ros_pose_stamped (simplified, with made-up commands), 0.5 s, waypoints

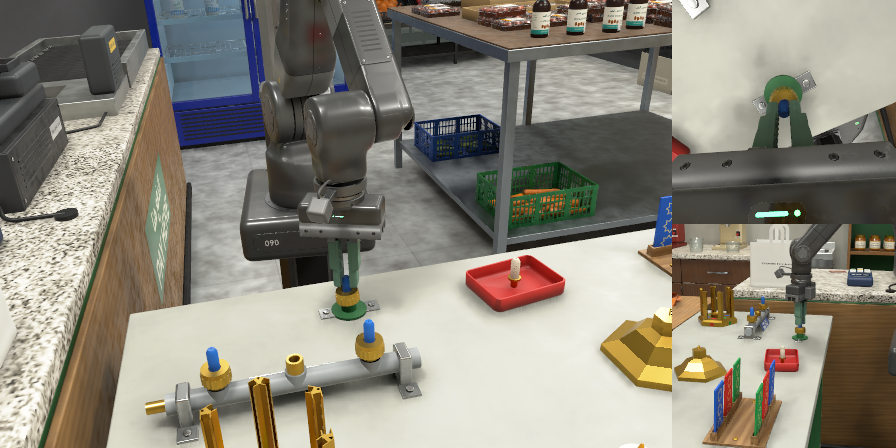R 457 50 58, 0 0 -100, -28 -96 0, 12. Camera 1181 7 495, -90 4 -44, 7 100 -6
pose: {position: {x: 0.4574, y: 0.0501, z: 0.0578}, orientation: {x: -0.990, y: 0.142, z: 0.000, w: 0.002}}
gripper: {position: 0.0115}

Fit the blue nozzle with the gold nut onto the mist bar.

pose: {position: {x: 0.4978, y: 0.0316, z: 0.1266}, orientation: {x: -0.991, y: 0.132, z: -0.001, w: 0.002}}
gripper: {position: 0.0066}
